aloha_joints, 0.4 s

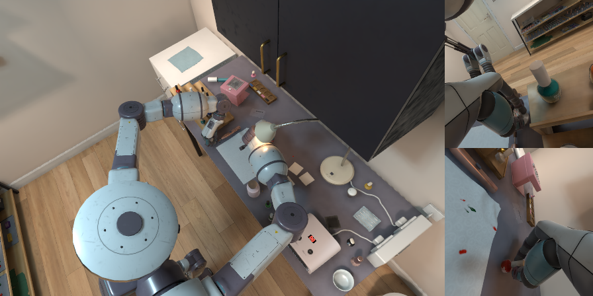R joints 105 -5 -94 70 33 -55 19, 823 330 48, 49 -26 -83, 46 89 0, 0, tips 21 43 152, 26 71 155, 9 54 82. L joints 98 70 -84 89 104 -105 -143, 558 522 26, 0 0 -100, 96 29 0, 3, tips 19 -48 153, 34 -70 156, 8 -71 153. Torso joints 392. Base. Camera 316 -329 1339, 17 50 -85, 83 -54 -16
[1.708, 1.221, -1.468, 1.561, 1.823, -1.824, -2.498, 0.02, 0.019, -0.048, 0.153, 0.034, -0.070, 0.156, 0.008, -0.071, 0.153, 1.833, -0.079, -1.643, 1.218, 0.573, -0.966, 0.327, 0.00, 0.021, 0.043, 0.152, 0.026, 0.071, 0.155, 0.009, 0.054, 0.082, 0.392, 0.000, 0.000, 0.000]

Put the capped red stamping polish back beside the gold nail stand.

[1.738, 1.243, -1.411, 1.597, 1.927, -1.829, -2.298, 0.00, 0.022, -0.059, 0.149, 0.032, -0.061, 0.153, 0.009, -0.070, 0.152, 1.851, 0.011, -1.634, 1.247, 0.613, -0.921, 0.272, 0.00, 0.024, 0.058, 0.147, 0.027, 0.056, 0.149, 0.009, 0.055, 0.079, 0.392, 0.000, 0.000, 0.000]
